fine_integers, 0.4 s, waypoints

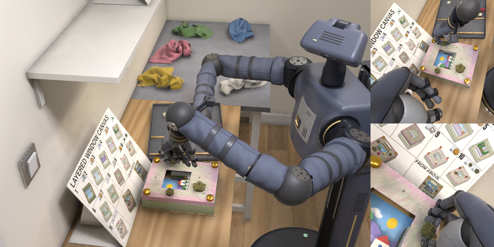R 556 -115 96, 0 0 -100, 96 -29 0, 22, tips 15 28 124, 24 64 125, 6 66 125, -10 42 56, -22 41 51. L 530 192 345, -36 14 -92, -45 84 30, 4, tips 15 -37 125, 24 -56 125, 6 -56 125, -10 -40 67, -22 -39 60. Base. Camera 664 1133 1165, -10 -80 -59, -99 14 -2
55554,-11530,9599,25169,18759,-77,2203,1489,2809,12445,2360,6414,12512,575,6611,12530,-1004,4207,5616,-2171,4132,5080,52961,19159,34500,7307,-27064,-3349,428,1532,-3689,12476,2416,-5634,12512,633,-5601,12495,-984,-4016,6657,-2163,-3914,5979,0,0,0

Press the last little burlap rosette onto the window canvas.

55545,-11503,8794,25161,18762,-43,709,1586,3837,12192,2286,5889,12362,562,6076,12349,-1051,4156,5680,-2132,4133,5074,52922,19150,34525,7306,-27062,-3346,417,1527,-3709,12471,2402,-5682,12546,631,-5584,12512,-985,-4016,6665,-2146,-3915,5987,1,-1,2
